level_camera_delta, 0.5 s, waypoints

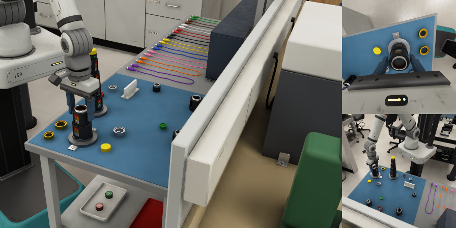R -230 635 1011, 0 100 0, -87 0 49, 61. Base. Camera 732, 3 52 85, 100 -6 0

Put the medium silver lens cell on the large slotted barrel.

R515460525500499500500 B500500500
